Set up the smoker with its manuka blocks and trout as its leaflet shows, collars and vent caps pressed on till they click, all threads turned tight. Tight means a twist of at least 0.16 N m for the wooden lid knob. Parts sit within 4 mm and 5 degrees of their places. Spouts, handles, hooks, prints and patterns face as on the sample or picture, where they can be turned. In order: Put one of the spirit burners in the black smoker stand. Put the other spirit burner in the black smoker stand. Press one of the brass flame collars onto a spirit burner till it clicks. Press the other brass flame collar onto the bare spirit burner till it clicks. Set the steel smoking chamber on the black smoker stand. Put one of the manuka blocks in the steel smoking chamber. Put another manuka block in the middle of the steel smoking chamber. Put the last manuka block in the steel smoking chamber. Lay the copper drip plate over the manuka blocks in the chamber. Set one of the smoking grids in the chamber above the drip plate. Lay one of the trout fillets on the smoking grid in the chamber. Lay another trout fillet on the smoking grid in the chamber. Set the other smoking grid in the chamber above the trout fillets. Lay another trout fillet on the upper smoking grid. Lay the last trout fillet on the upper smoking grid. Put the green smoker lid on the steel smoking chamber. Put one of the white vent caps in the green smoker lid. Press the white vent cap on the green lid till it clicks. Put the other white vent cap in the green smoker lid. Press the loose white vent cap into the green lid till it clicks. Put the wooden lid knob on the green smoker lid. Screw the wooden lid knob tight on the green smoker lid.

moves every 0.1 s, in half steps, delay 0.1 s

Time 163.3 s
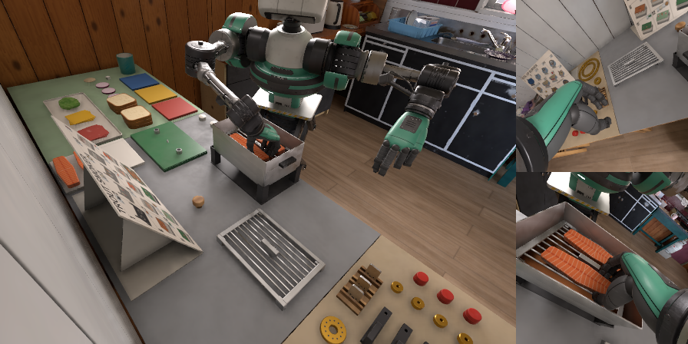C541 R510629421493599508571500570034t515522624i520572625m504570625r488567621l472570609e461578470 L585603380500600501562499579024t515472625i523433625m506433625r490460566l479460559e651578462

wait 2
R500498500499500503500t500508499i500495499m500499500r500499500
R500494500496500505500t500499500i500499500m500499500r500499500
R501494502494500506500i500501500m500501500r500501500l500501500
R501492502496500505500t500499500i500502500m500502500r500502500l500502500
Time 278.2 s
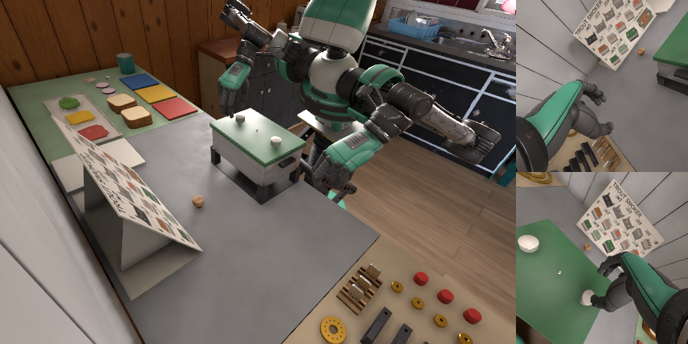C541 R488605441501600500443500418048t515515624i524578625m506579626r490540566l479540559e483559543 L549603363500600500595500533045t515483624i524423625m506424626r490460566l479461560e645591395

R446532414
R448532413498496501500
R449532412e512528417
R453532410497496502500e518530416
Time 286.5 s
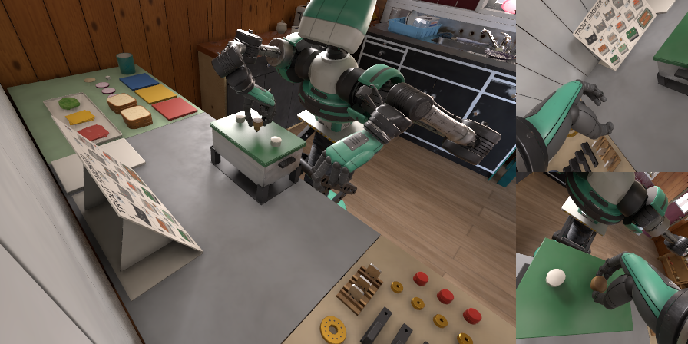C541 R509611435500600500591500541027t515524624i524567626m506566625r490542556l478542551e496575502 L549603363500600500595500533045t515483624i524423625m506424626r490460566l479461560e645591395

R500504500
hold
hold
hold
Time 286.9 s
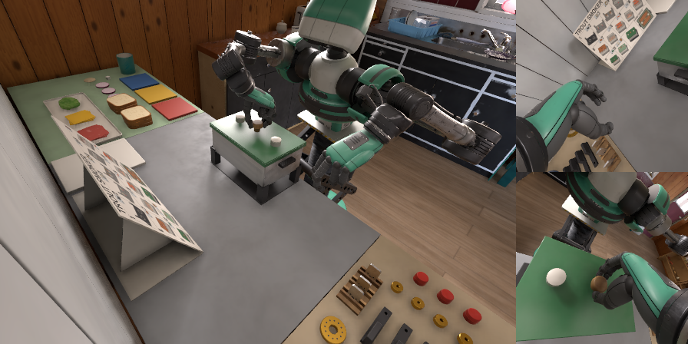C541 R509611435500600500591500541027t515524624i524567625m506566625r490542556l478542551e496575502 L549603363500600500595500533045t515483624i524423625m506424626r490460566l479461560e645591395

hold
R497502499500516500500t501522494i499488497r500501499
R496502500498536501500t501523493m500490496e473494529
R496502500498568501500i498487496
R496504500498596501500t502522494m500489496
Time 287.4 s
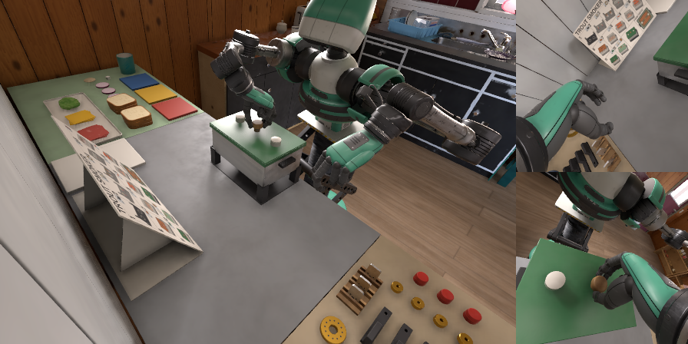C541 R509611435499600500597501525027t513524624i525566626m506567625r490543556l478542551e490574508 L550603363500600500595500533045t515483624i524423625m506424626r490460566l479461560e645591395

R496504500500610500500
R496504500500614500500
R496504500498614501500
R497506502498614501500e488450597
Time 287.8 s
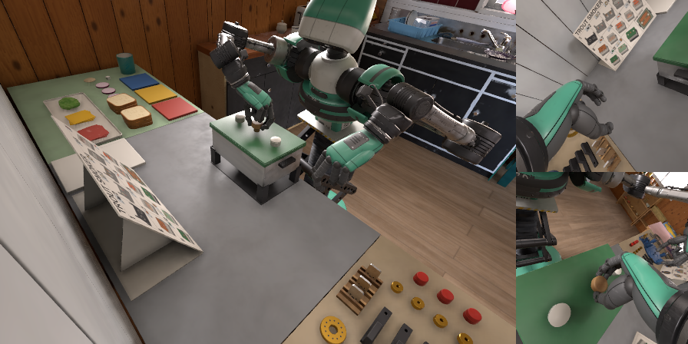C541 R508611435499600501587501450027t513524624i524566625m506567625r490543556l478542551e481571528 L550603363500600500595500533045t515483624i524423625m506424626r490460566l479461560e645591395

R497506502497612499500t504522493e514422580
R497506502498610501500
R497506502498608501500
R498506501500606500500e586386509
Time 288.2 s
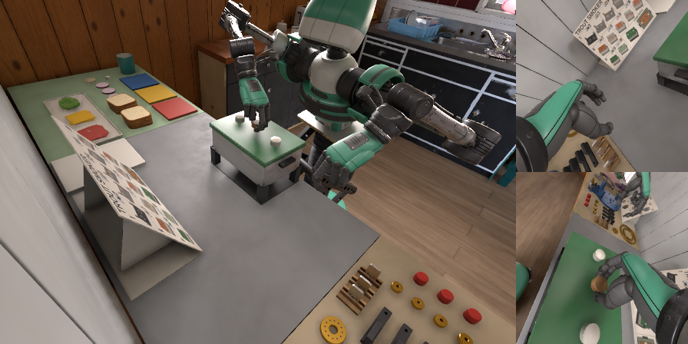C541 R508611435500600500516500401027t513524624i524566625m506567625r490543556l478542551e487553541 L550603363500600500595500533045t515483624i524423625m506424626r490460566l479461560e645591395

R497506502500606500500t504523494
R495504503501608502500e608410468
R498504504501610502500e574452453
R497506502501612502500e535492436
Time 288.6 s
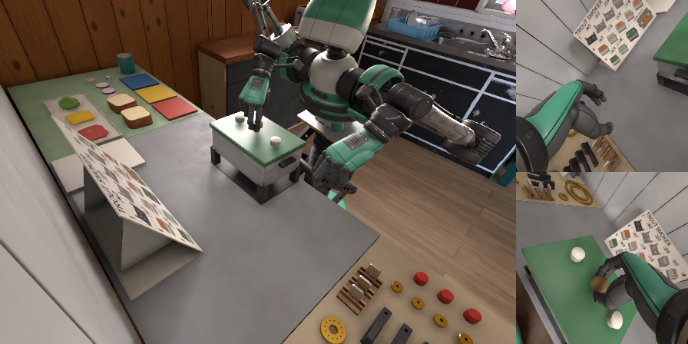C541 R509611435501600500452500412027t514524624i524566625m506567625r490543556l478542551e506536535 L550603363500600500595500533045t515483624i524423625m506424626r490460566l479461560e645591395

R497504502499614503500e508520422
R498504501499614503500e495542411
R498504501501614502500e498550404
R500504500501614502500e504558403
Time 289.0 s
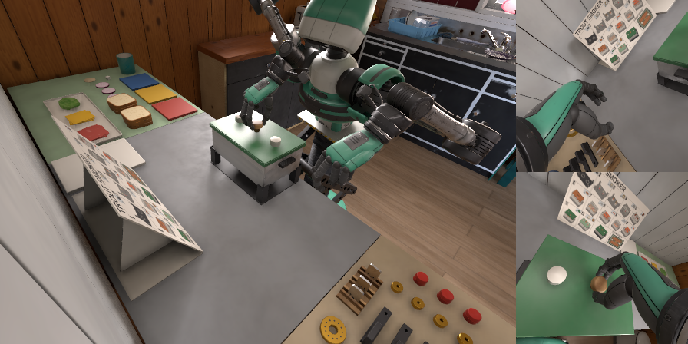C541 R508611435500600499404500473027t514524624i524566625m506566625r490543556l478542551e507542519 L550603363500600500595500533045t515483624i524423625m506424626r490460566l479461560e645591395

R499502498501614502500t505523493e499574406
R500502500501612502500e493590412
R500502500501584502500
R500502500501542502500
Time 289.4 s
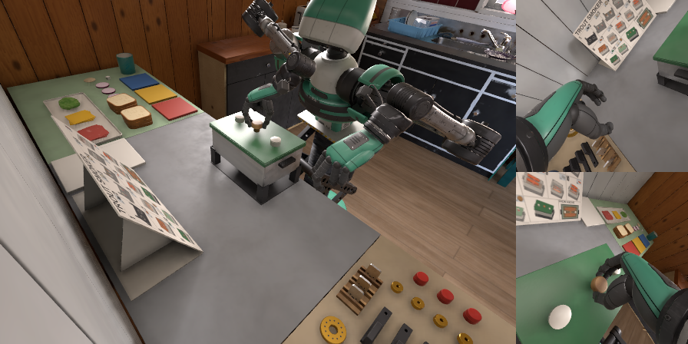C541 R508611435500600500413500550027t514524624i524566625m506566625r490543556l478542551e507557502 L549603363500600500595500533045t515483624i524423625m506424626r490460566l479461560e645591395

Re501512490
hold
hold
hold
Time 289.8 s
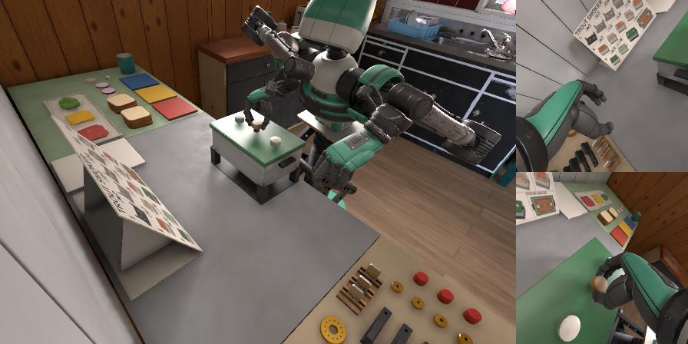C541 R508611435500600500419500558027t515524624i524566625m506566625r490543556l478542551e507558501 L549603363500600500595500533045t515483624i524423625m506424626r490460566l479461560e645592395

hold
R499502498500486500500t503516496i498491497m500493497
R500500496499468498500t501505499i499497499m500498499e480504514
R501500497499434498500t500499500i500501500m500501500
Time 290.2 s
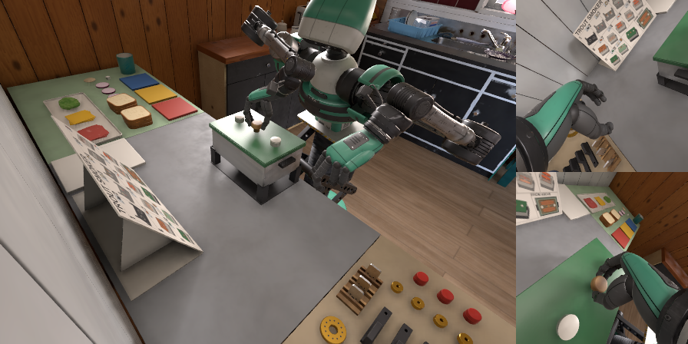C541 R508611435500600500413500549028t515524624i524567625m506567625r490543556l478542551e505558503 L550603363500600500595500533045t515483624i524423625m506424626r490460566l479461560e645592395

R499500498500406500500t499498500m500501500e460478560
R500500500500390500500t500498500i500501500m500502500e457474573
R501500502500388500500t499498500i500502500m500502500
R501500502500388500500t500495500i500507500m500507500r500499502l500499501e439510586
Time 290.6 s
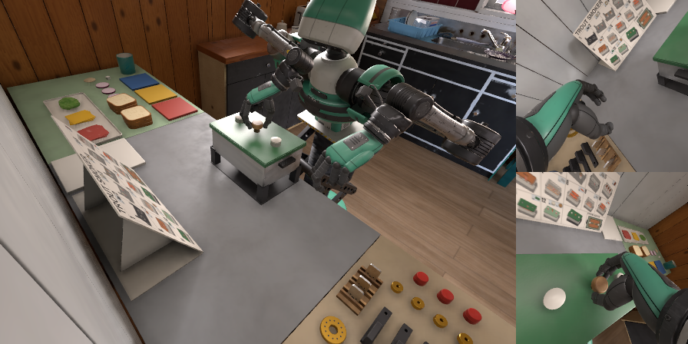C541 R508611435500600500402500478033t515521624i524569625m506569625r490543556l478542551e495555517 L549603363500600500595500533045t515483624i524423625m506424626r490460566l479461560e645591395

R500500500499388498500t500497500m500506500r500498504l500499503
R500500500499388498500t500499500l500499503e440540585
R500500500499388498500r500499506l501499505
R500500500500388500500l500500503
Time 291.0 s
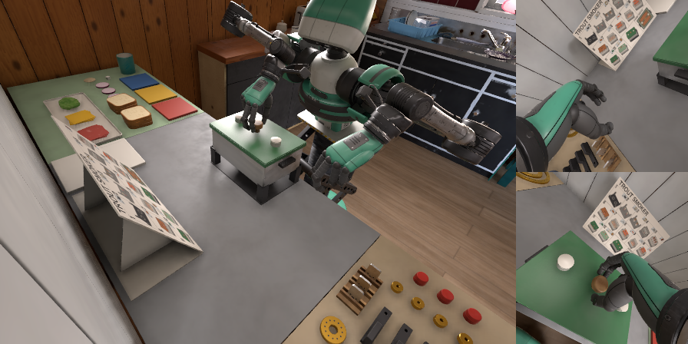C541 R509611435500600500449500414042t515518624i524575625m506575625r490541560l478540555e483563533 L549603363500600500595500533045t515483624i524423625m506424626r490460566l479461560e645591395

R500500500499390498500r500500504l500500503e465564539
R498500501499394498500r500500502
R498498501501394497500r500500502l500500502
R499498498501390497500
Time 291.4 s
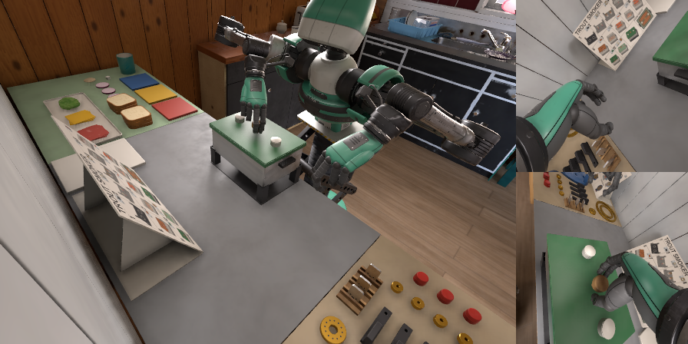C541 R508611435499600500533500406042t515518624i524575625m506575625r490541565l478540558e477576537 L549603363500600500595500533045t515483624i524423625m506424626r490460566l479461560e645592395

R500500500501388497500e500558447
R500500500499386498500r500500501l501499501
R500498500499386498500
R502500499500386500500e539512404
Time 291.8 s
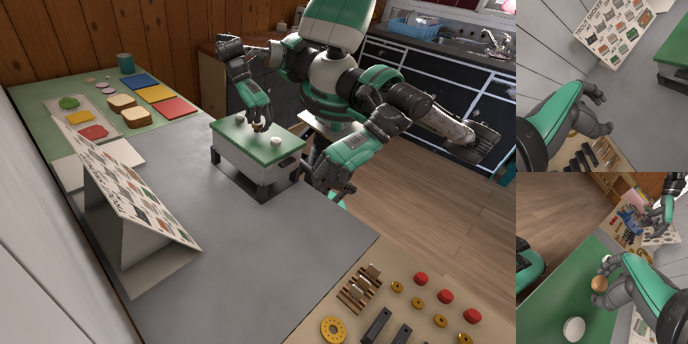C541 R508611435500600500587500450042t515518624i524575625m506575625r490541566l479539559e479586523 L549603363500600500595500533045t515483624i524423625m506424626r490460566l479461560e645592395

R500500500500386500500
R500498500500388500500e564480399
R500500500501390502500e575458409
R500496500501424502500
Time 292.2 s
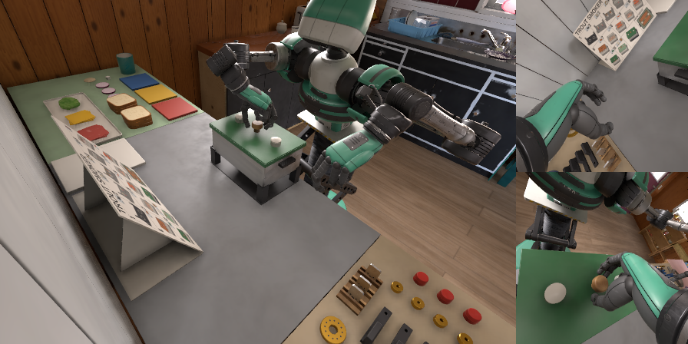C541 R508612435501600499596499528042t515518624i524575625m506575625r490540566l479539559e491583504 L549603363500600500595500533045t515483624i524423625m506424626r490460566l479461560e645591395

R501496502501466502500e528478472
hold
hold
hold
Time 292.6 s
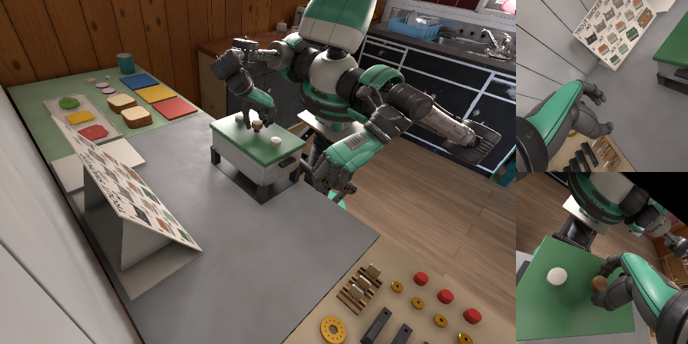C541 R508611435501600499591499542042t515518624i524575625m506575625r490540566l479539559e495580501 L549603363500600500595500533045t515483624i524423625m506424626r490460566l479461560e645592395

hold
hold
hold
hold
R499500498501504502500t500504500i500495500m500495500
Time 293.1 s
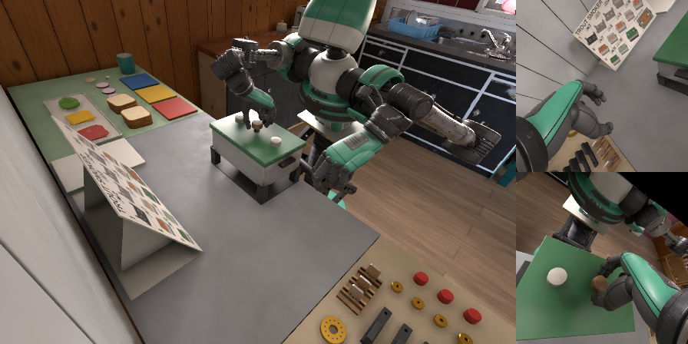C541 R508611435501600500591500542042t515518624i524575625m506575625r490540566l479539559e495580501 L549603363500600500595500533045t515483624i524423625m506424626r490460566l479461560e645592395

R499500498501506502500t500505500e501490502
R500500500501506502500i500495500m500495500e499486503
R500498500498506501500t500504500i500495500m500495500e496488505
R500500500498506501500t500503500i500494500m500495500e494498506
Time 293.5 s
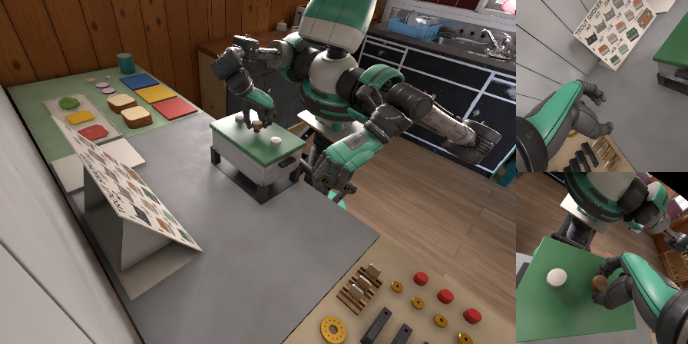C541 R508611435500600500592500538032t515523624i524570626m506570626r490540566l479539559e495578501 L549603363500600500595500533045t515483624i524423625m506424626r490460566l479461560e645592395

R498500501500508500500t500504500i499499500m500499500e493498508
R498500501500516500500t500504499i499496499m500497498
R500502500500530500500t501513497i498492498m500493497r500500497l500500498
R500502500500562500500t503520494i498488496m500488495
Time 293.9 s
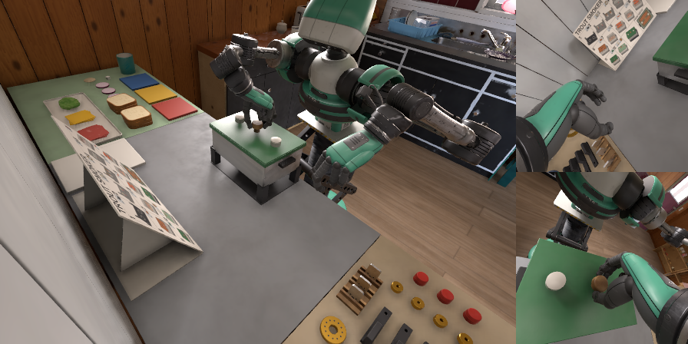C541 R508611435499600500596501526029t514524624i524568626m506569625r490540566l479539559e492578505 L549603363500600500595500533045t515483624i524423625m506424626r490460566l479461560e645592395

R498502501498592501500t503521494i498488497r500500497l501500497
R498502501498608501500r500500497
R498502501497612499500m499490497r500500497l501501498e454480605
R500502500497612499500r500500497l500500498
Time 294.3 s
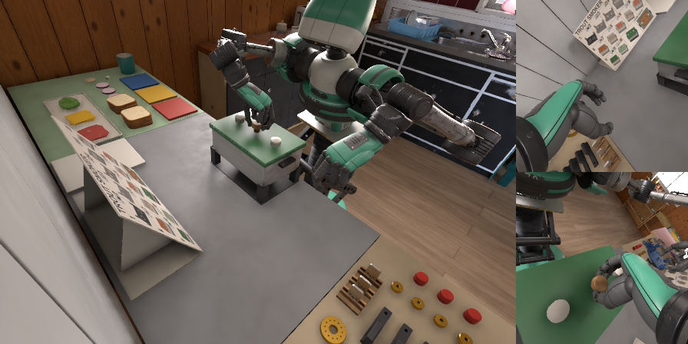C541 R508611435499600500590501456028t515525624i524568625m506568625r490540562l479540556e481577523 L549603363500600500595500533045t515483624i524423625m506424626r490460566l479461560e645592395

R500504500498612501500r500500497l500500498
R500504500498610501500e505434573
R498504501498608501500r500501497l500501498
R498504501498604501500
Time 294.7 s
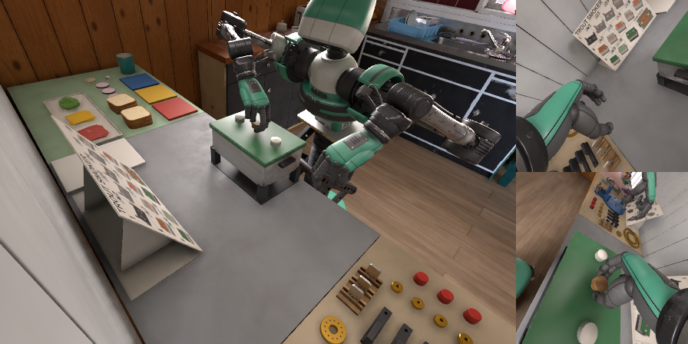C541 R508611435499600500532500405028t515525624i524568626m506568625r490540559l479540553e481564539 L549603363500600500595500533045t515483624i524423625m506424626r490460566l479461560e645592395

R498504501498602501500e557402511
R498504501500604500500r499501499l500501498
R498504501501606502500
R498504501502608503500e564446447
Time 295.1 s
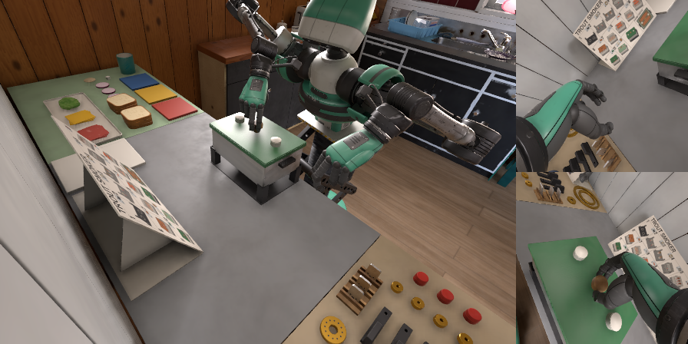C541 R509611435501600500460500408028t515525624i524568626m506568625r490542557l478541551e494545538 L549603363500600500595500533045t515483624i524423625m506424626r490460566l479461560e645591395

R497504499500610504500r500501499e550474430
R497502499499612503500e531504418
R497502499499614503500e522526406
R497502499501614502500
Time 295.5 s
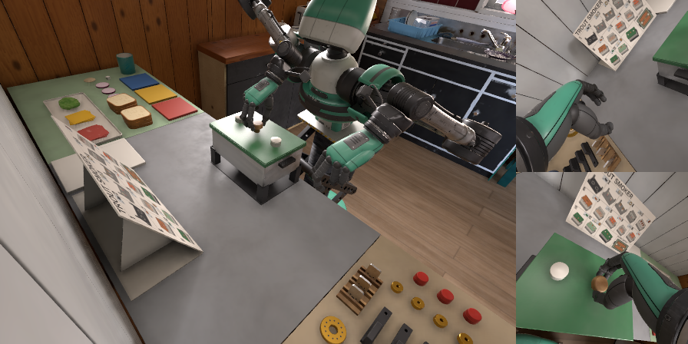C541 R509611435501600499407500464028t515525624i524567626m506567625r490543556l478541551e501544522 L550603363500600500595500533045t515483624i524423625m506424626r490460566l479461560e645592395

R498502501502612503500e539530406
R500500500502612503500e521558407
R500500500501612502500e505582412
R500502500502584499500
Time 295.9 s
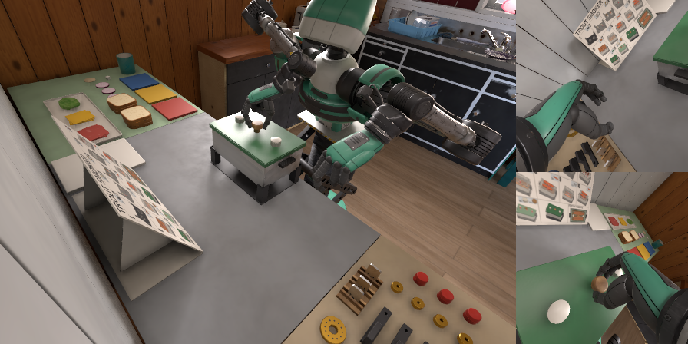C541 R508611434499600499409500542028t514524624i523567626m505567625r490543556l478541551e506555504 L550603363500600500595500533045t515483624i524423625m506424626r490460566l479461560e645592395

R500500500503542501500
hold
hold
R500500500502496499500i499490497m500491497
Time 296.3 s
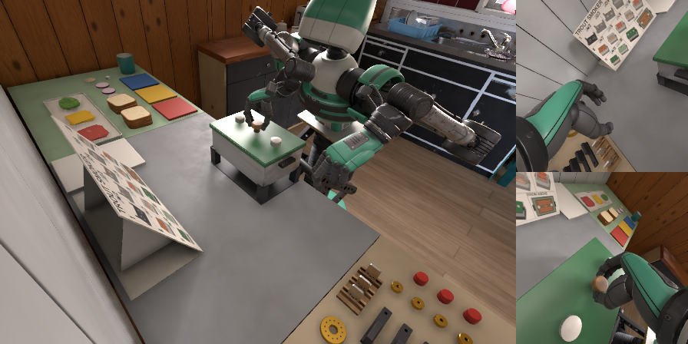C541 R508611435499600500419500558028t514524624i523567626m505567625r490543556l478541551e507558501 L549603363500600500595500533045t515483624i524423625m506424626r490460566l479461560e645592395

R500500500502486499500t502510498i500495499m500496499
R500498500500470500500t499500500i499500500m500501500
R498498501500436500500t499499500i500501500e465494536
R498500501502406499500t499499500i500501500m500502500e455484558
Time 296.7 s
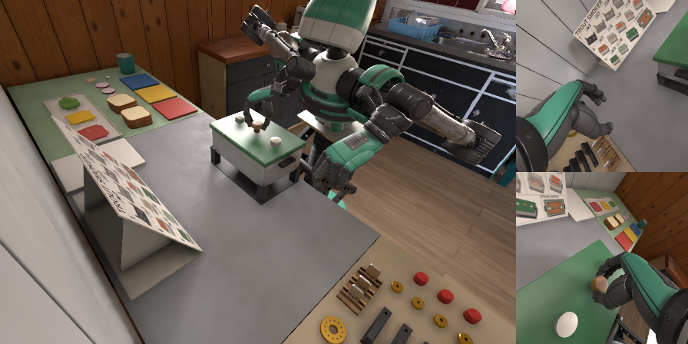C541 R508611434499600500407500537031t514523624i523569626m505569625r490543556l478541551e504557505 L550603363500600500595500533045t515483624i524423625m506424626r490460566l479461560e645592395

R499502503502390499500t499498500i500502500m500502500
R501500502500388500500t500497500i500503500m500503500e444492583
R501500502500388500500t500496500i500506500m500505500r500498503l501498502
R500498500502388499500t501497500m501504500r500498506l500498505
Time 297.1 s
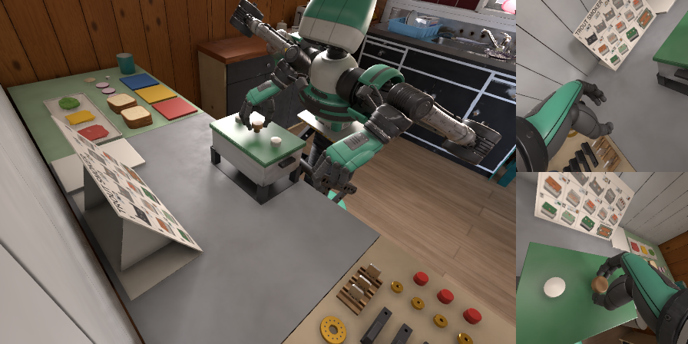C541 R509611435499600500413499450040t514519624i524573626m505573625r490541558l479540552e492556521 L549603363500600500595500533045t515483624i524423625m506424626r490460566l479461560e645591395

R500500500501388497500t501499500r500498506e441540582
R500500500501388497500r500500503
R501500502501388497500t501501500r500500502l501500502
R500500500501388497500r500500502e462566542
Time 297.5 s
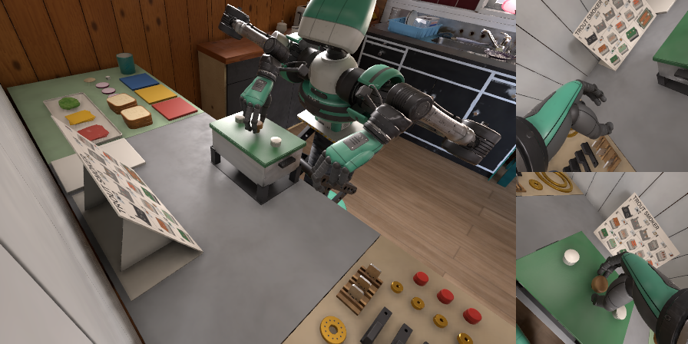C541 R509611435499600501467501406041t515518624i524575626m506575625r490540562l478539556e481566535 L549603363500600500595500533045t515483624i524423625m506424626r490460566l479461560e645592395

R497500499501388497500r500500502l501500502
R497498499501390497500r500500502l500500502
R499500498501390497500r500500502
R502500499501388497500r500500502l500500502e501554446
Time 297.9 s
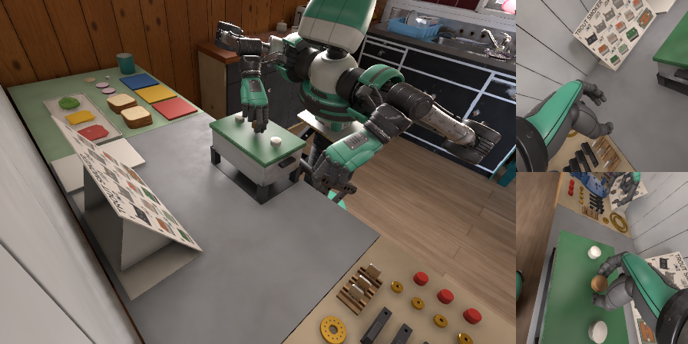C541 R508611435498600501544501410041t515519624i524575626m506575625r490540565l479539558e477580534 L549603363500600500595500533045t515483624i524423625m506424626r490460566l479461560e645591395

R500500500501388497500
R500498500501386497500
R500498500501386497500e541512403
R502500499500386500500
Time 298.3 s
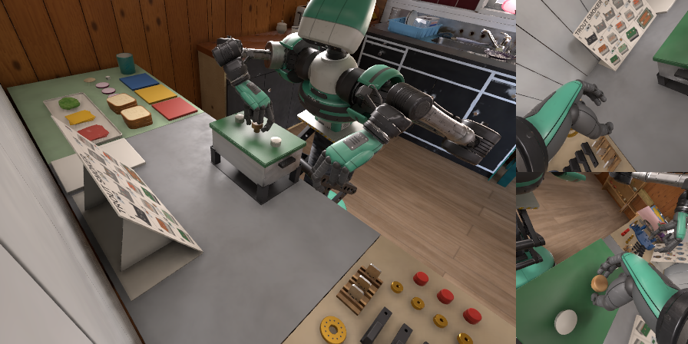C541 R508611435500600500596500470041t515519624i524575626m506575625r490540566l479539560e482587518 L549603363500600500595500533045t515483624i524423625m506424626r490460566l479461560e645591395

R502498499500388500500e566478402
R502500499503392501500e577456412
R500498500501428502500
R498496501501470502500
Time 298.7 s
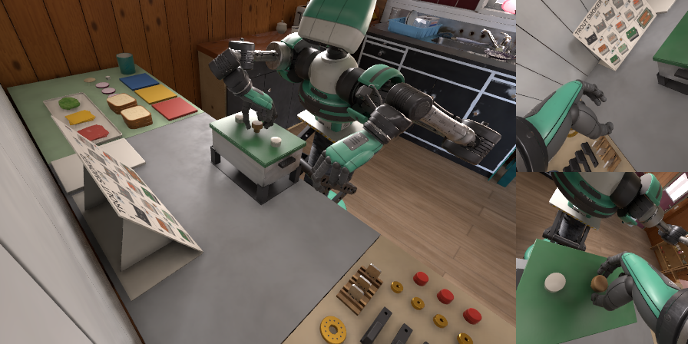C541 R509611434501600500592499539041t515519624i524575626m506575625r490540566l479539560e494581501 L550603363500600500595500533045t515483624i524423625m506424626r490460566l479461560e645591395

hold
hold
R500500500
hold
